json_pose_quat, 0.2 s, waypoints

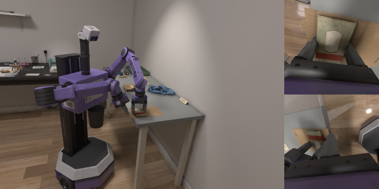R 460 -73 53, 32 35 -88, -60 -65 -47, 0. L 487 44 15, 1 -1 -100, 67 74 0, 75. Base. Camera 923 -870 569, -39 84 -39, 89 45 9
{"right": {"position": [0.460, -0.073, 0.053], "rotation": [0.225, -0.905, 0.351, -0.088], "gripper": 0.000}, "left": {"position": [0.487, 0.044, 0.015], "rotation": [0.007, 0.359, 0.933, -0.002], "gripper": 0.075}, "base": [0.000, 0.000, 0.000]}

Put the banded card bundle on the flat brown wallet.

{"right": {"position": [0.461, -0.073, 0.053]}, "left": {"position": [0.482, 0.040, 0.016], "rotation": [0.001, 0.360, 0.933, -0.004], "gripper": 0.066}}
